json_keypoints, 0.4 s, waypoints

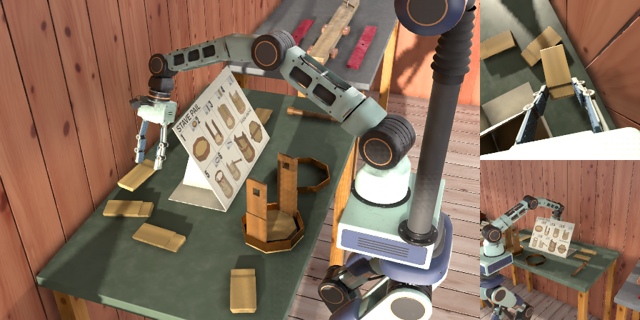R 702 11 899, 8 39 -92, 98 -18 1, 57. Base. Camera -91 1204 1856, 32 -76 -57, -93 -37 -3
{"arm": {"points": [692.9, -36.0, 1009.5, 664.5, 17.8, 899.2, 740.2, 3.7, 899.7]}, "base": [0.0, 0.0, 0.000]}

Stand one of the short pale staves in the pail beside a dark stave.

{"arm": {"points": [663.1, 153.2, 1102.6, 628.4, 153.5, 982.8, 695.9, 148.6, 982.4]}}
